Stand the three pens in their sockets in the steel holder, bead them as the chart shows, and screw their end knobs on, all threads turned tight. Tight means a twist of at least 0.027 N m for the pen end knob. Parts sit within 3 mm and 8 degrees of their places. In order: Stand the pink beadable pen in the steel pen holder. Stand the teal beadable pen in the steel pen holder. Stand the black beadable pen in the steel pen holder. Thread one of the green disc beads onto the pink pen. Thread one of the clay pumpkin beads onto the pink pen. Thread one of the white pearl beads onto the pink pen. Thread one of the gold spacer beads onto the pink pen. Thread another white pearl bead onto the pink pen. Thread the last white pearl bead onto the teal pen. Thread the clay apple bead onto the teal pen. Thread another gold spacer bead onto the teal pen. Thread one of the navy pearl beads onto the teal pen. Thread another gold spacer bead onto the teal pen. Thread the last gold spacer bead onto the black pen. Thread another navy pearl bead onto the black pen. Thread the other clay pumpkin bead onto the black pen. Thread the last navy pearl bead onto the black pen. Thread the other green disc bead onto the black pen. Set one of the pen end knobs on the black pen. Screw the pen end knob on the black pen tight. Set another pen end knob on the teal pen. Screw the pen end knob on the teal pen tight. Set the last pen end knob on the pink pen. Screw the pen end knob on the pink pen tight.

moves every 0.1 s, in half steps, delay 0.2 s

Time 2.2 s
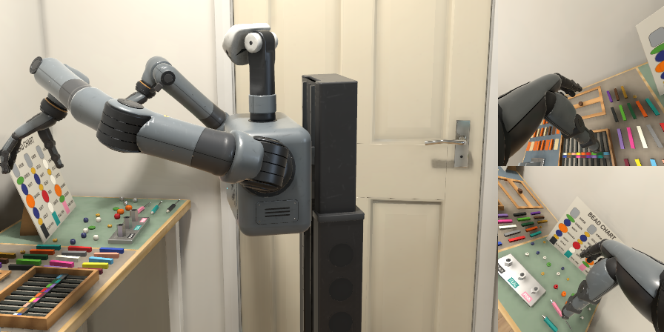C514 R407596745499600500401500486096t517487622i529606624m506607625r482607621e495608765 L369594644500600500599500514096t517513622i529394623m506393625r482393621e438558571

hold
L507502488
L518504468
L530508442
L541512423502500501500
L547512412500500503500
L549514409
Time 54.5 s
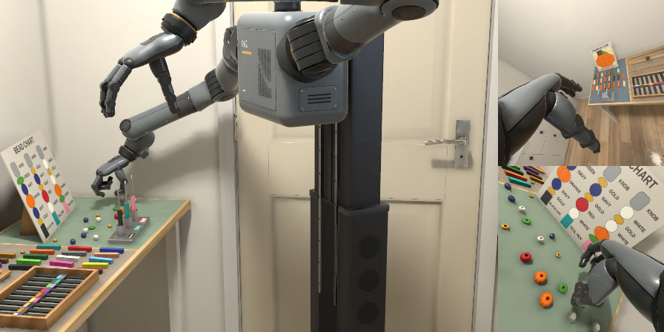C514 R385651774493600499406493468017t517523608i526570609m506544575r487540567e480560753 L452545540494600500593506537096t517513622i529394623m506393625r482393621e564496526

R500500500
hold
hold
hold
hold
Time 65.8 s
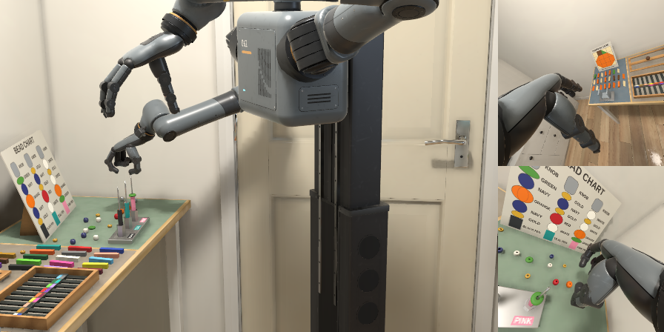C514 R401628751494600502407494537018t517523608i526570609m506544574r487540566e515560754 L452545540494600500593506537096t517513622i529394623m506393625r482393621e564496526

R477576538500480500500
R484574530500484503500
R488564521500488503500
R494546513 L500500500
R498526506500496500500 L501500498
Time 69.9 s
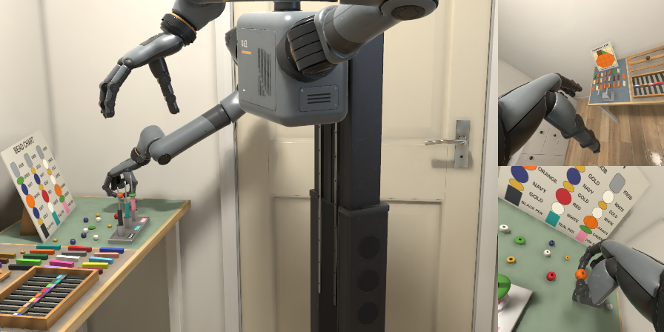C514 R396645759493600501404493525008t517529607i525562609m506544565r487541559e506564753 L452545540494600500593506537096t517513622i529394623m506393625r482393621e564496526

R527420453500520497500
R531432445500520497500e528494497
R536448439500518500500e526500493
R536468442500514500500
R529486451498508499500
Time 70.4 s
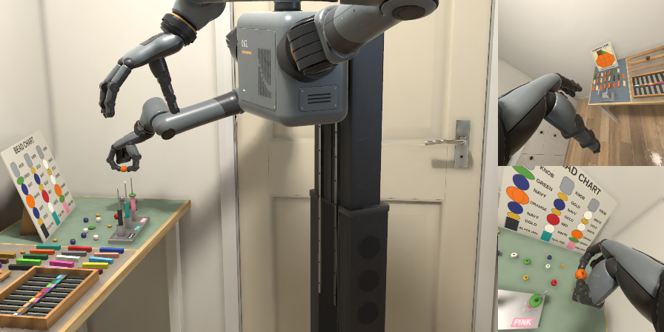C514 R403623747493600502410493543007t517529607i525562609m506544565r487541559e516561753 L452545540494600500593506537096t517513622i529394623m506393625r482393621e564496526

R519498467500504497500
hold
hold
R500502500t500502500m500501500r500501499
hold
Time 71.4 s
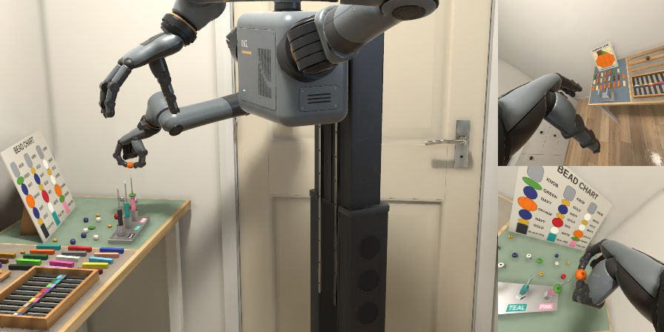C514 R410618737494600503414494550008t517528608i525561609m506545565r487542558e520563750 L452545540494600500593506537096t517513622i529394623m506393625r482393621e564496526

hold
hold
R502508491
R502518484
R502520488
R499518494
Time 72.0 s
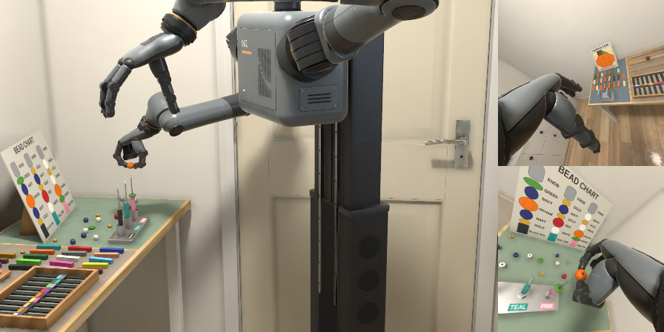C514 R410618736494600503414494550008t517528608i525561609m506545565r487542558e520564750 L452545540494600500593506537096t517513622i529394623m506393625r482393621e564496526

R499514502
R499512504
R499510504
R499512502
R500516500
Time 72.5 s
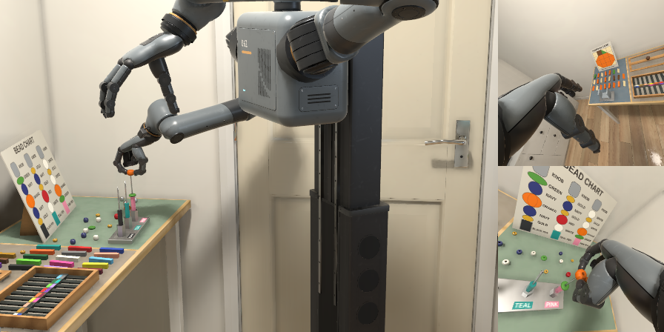C514 R410624734494600503414494550008t517528608i525561609m506545565r487542558e520566748 L452545540494600500593506537096t517513622i529394623m506393625r482393621e564496526

R501522498
R503532500
R502540501e499510492
R500540500e498510493
R500536500
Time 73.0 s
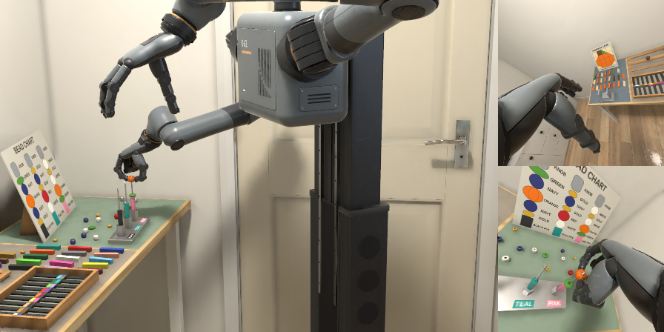C514 R410630734494600503414494550008t517528608i525561609m506545565r487542558e520568747 L452545540494600500593506537096t517513622i529394623m506393625r482393621e564496526

R500524500
R500512500
hold
R502502501
hold
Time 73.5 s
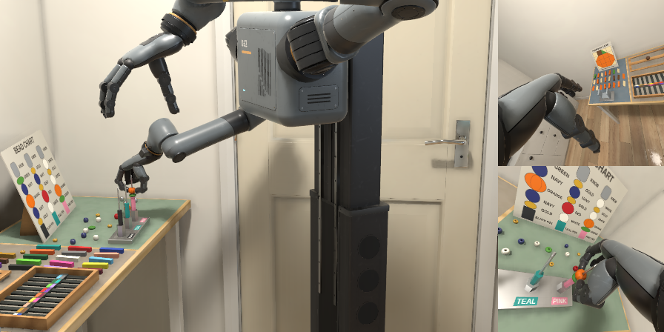C514 R410638734494600503414494550008t517528608i525561609m506545565r487542558e519571745 L452545540494600500593506537096t517513622i529394623m506393625r482393621e564496526

hold
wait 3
R499498502
hold
hold
hold
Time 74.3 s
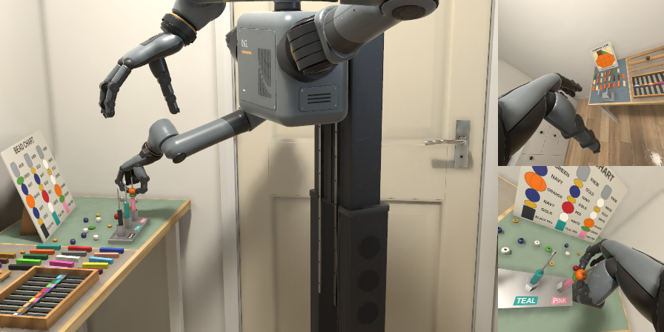C514 R410638735494600503414494550008t517528608i525561609m506545565r487542558e519571745 L452545540494600500593506537096t517513622i529394623m506393625r482393621e564496526

Rt500501499i500498499
Rt499500500i500499500
Rt500499500i500501500
Rt500498500i500502500
Rt500497500i500503499
Rt500496501i500503500
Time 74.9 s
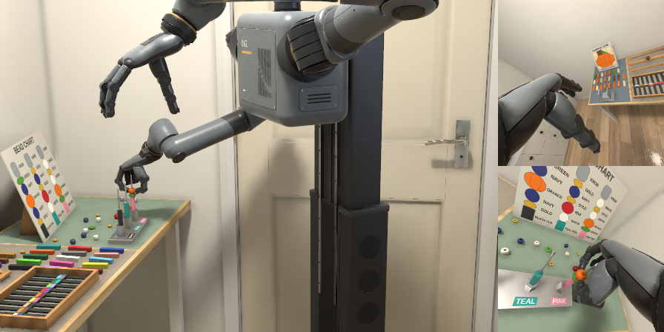C514 R410638735494600503414494550009t516528608i525562609m506545565r487542558e519571745 L452545540494600500593506537096t517513622i529394623m506393625r482393621e564496526

Rt501496500i501505500m500499504r500499503
Rt501499499m500500506r500498506
Rm500500506r500498507
Rt500501500m500500505r500499505
R500488500m500500504r500500503
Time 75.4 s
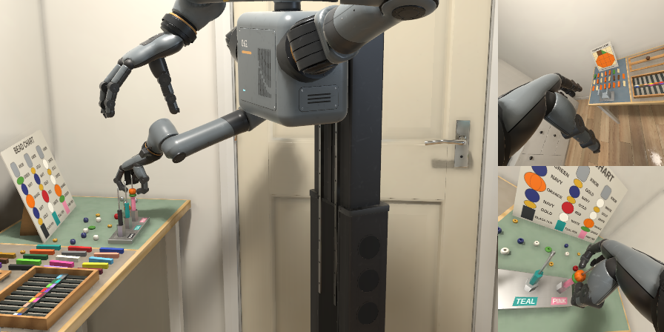C514 R410638735494600503414494550016t517523608i526568609m506544569r487541560e519571745 L452545540494600500593506537096t517513622i529394623m506393625r482393621e564496526

R500464500r500500502
R500442500
R500432500e504472521
R490432503500490500500t500501499i500499499e495462529
R467436509500472500500t501504499i500496499m500500498r500500498e479452539
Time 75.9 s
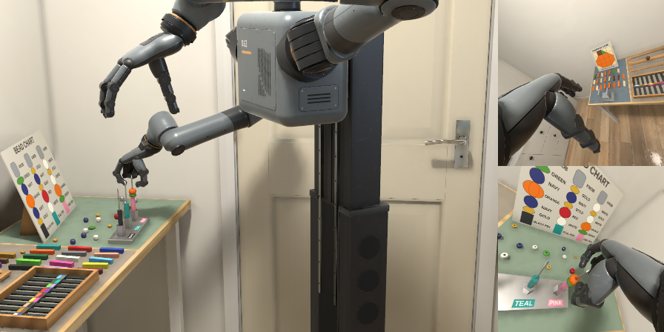C514 R410630735494600503414493550016t517524608i526569609m506544574r487540566e520568747 L452545540494600500593506537096t517513622i529394623m506393625r482393621e564496526

R449454513500460500500t500501500i500499500m500499500r500500501e462446544
R438480514500454500500t500503500i500498500m500500499r500500499
R435504517498454499500t500500501i500500501m500500501r500500501
R439516515497454500500t500501500i500498500
R447526512499454502500t500499500i500501500m500500501
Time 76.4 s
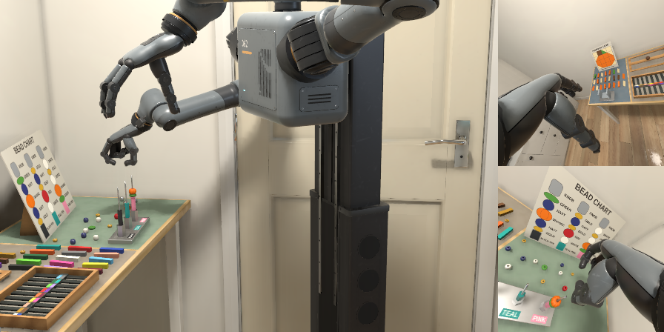C514 R400617737494600501403494525013t518526607i526566609m506544574r487540566e513556757 L452545540494600500593506537096t517513622i529394623m506393625r482393621e564496526

R456536511499454502500i500501500
R464540510499456502500
R469540506500460500500
R475540506500464500500
R483530515502474501500e414440486
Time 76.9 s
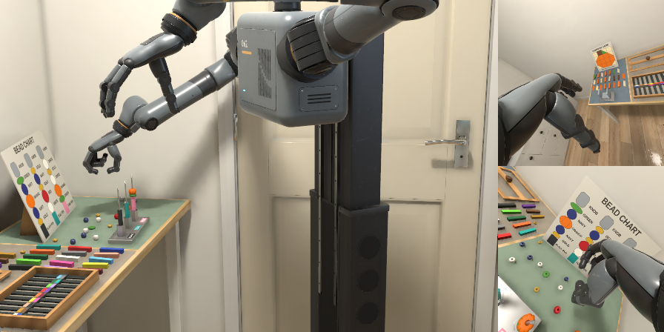C514 R386624740494600497402494481013t517526608i526567609m506544575r487540566e492541763 L452545540494600500593506537096t517513622i529394623m506393625r482393621e564496526

R488520516502482501500e452478487
R492520507500482500500e489530494
R494522501500480500500e508558496
R494526501500480500500
R488538503500472500500
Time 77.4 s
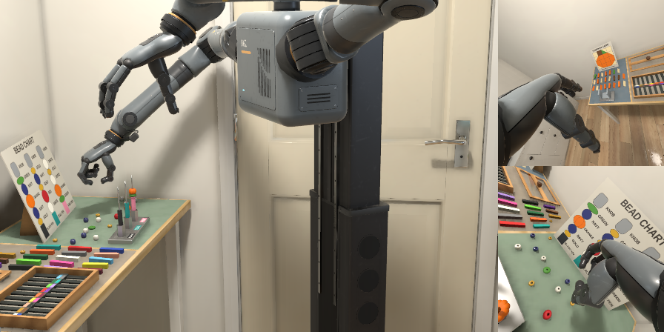C514 R381632742494600497410494457013t517526608i526567609m506544575r487540566e476532760 L452545540494600500593506537096t517513622i529394623m506393625r482393621e564496526

R486556502500460500500
R488562498500460500500
R491558498500466500500
R498544499501476498500
R501528498503486500500
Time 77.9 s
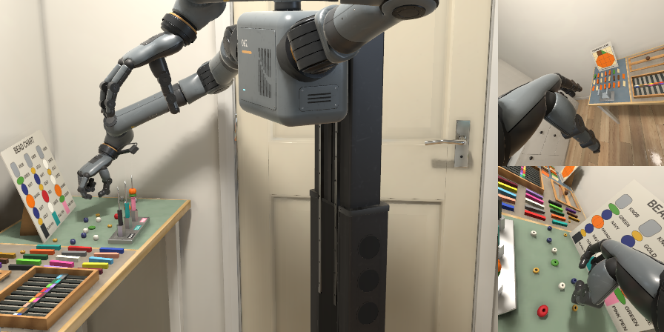C514 R378645743496600495426494433013t517526608i526567609m506544575r487540566e473556753 L452545540494600500593506537096t517513622i529394623m506393625r482393621e564496526

R502514501502494501500
hold
hold
hold
R503516500
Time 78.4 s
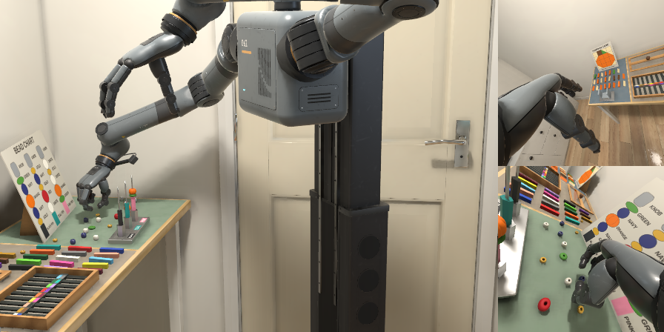C514 R378652742497600495435494424013t517526608i526567609m506544575r487540566e468562747 L452545540494600500593506537096t517513622i529394623m506393625r482393621e564496526

R507530498
R508534496
R505532497
R504528498
R501520498
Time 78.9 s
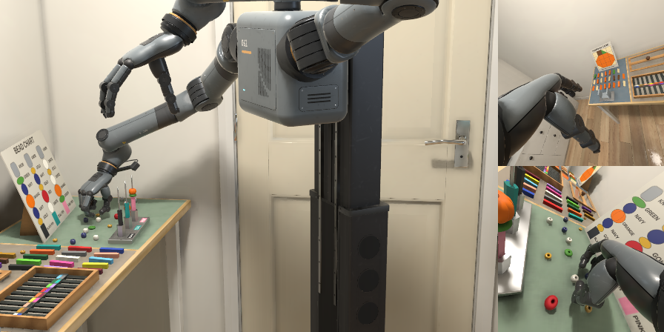C514 R379657742497600495435494424013t517526608i526567609m506544575r487540566e467565744 L452545540494600500593506537096t517513622i529394623m506393625r482393621e564496526

R500512500
R500506500
R500502500
hold
Rt500505500i500495500
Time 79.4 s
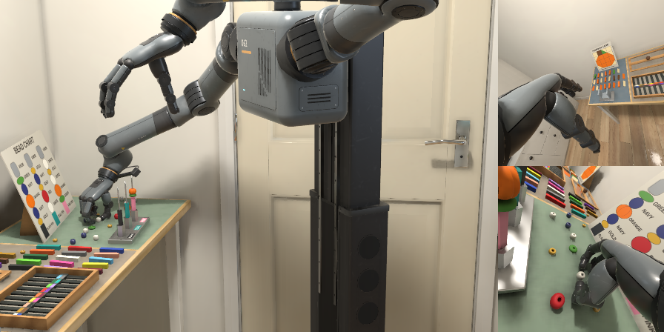C514 R380662741497600495435494424013t517526607i526567609m506544575r487540566e465568741 L452545540494600500593506537096t517513622i529394623m506393625r482393621e564496526

hold
Ri500495500
Ri500495500
Ri500495500
Rt500501500i500495500
Rt500499500i500499499
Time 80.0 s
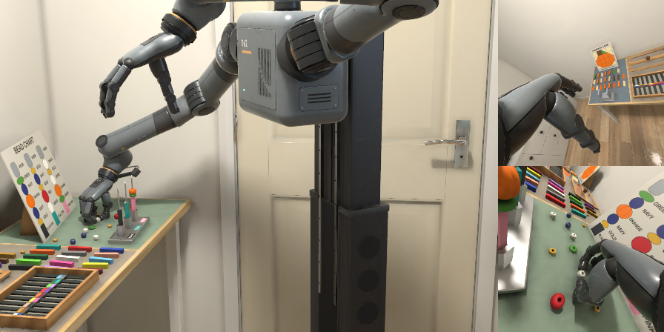C514 R380662741497600495435494424005t518531607i525561609m506544575r487540566e465568741 L452545540494600500593506537096t517513622i529394623m506393625r482393621e564496526

Rt500501499i500498498m500500498r500500498
Rm500500497r500500497
Rt501504499i500496499
R500500503m500500497r500500497
Rm500500497r500500497
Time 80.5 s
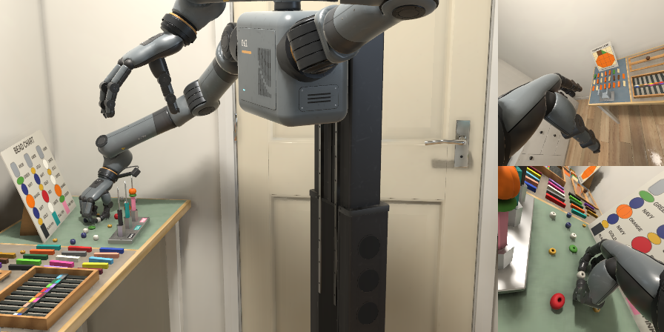C514 R380663741497600495435494424004t517530607i525558608m506544573r487540565e465568741 L452545540494600500593506537096t517513622i529394623m506393625r482393621e564496526

R500500500t501504499m500500497
R500494500m500500497r500500497
R500484500m500500497
R503468500500498500500
R507452498i500496498m500500498r500501499e523468539
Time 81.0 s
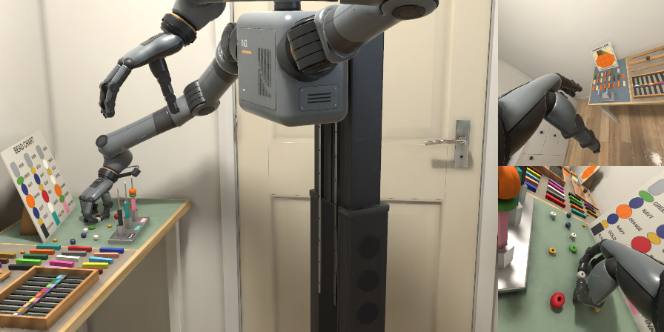C514 R380662742497600495435494424003t517531607i525558609m506544569r487540561e465568741 L452545540494600500593506537096t517513622i529394623m506393625r482393621e564496526

R514436496500496500500
R523420493500492500500
R532410489498490499500r500501499
R537410486498490499500
R542414485498488499500e539424538
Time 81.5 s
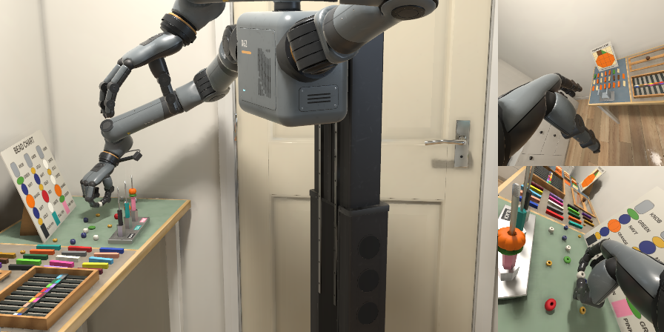C514 R383647741497600496438495422003t517531607i525557609m506544566r487541559e473557752 L452545540494600500593506537096t517513622i529394623m506393625r482393621e564496526

R549418483498488499500e541420532
R556428481498490499500
R563444481498492499500
R562462483498492499500
R553480488
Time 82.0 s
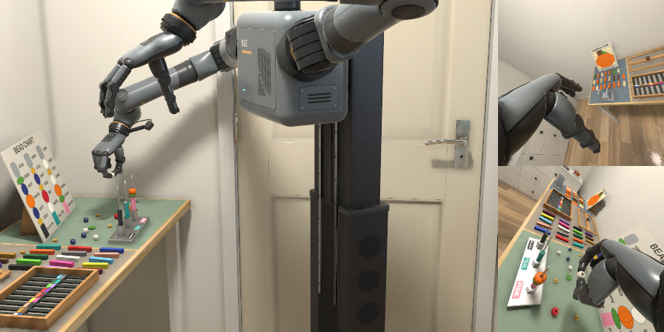C514 R395624736497600495446495416003t517531607i525557609m506544566r487542558e485536762 L452545540494600500593506537096t517513622i529394623m506393625r482393621e564496526

R533494493
R512500497500498500500
R500500503
hold
hold
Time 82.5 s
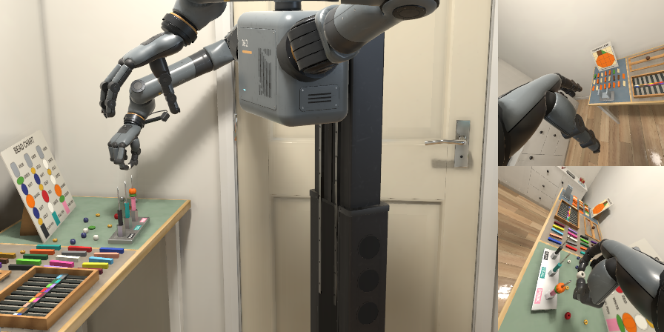C514 R407619733497600495449494414003t517531607i525557609m506544566r487542558e495530764 L452545540494600500593506537096t517513622i529394623m506393625r482393621e564496526

R510508503
R516514505e507502501
R512516504e500500500
R504516501
R498514499
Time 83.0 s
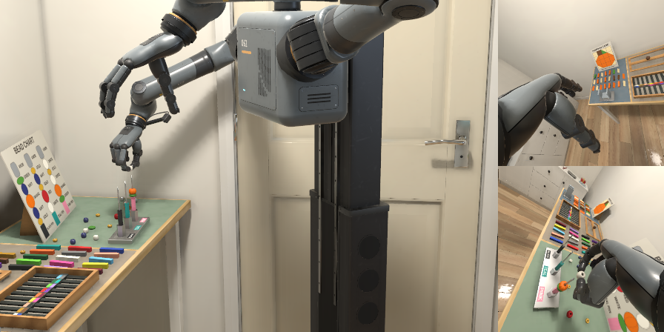C514 R408621734498600495450494414003t517531607i525557609m506544566r487542558e496531764 L452545540494600500593506537096t517513622i529394623m506393625r482393621e564496526

R497510498
R498510499
R498510499
R501516498
R501524498
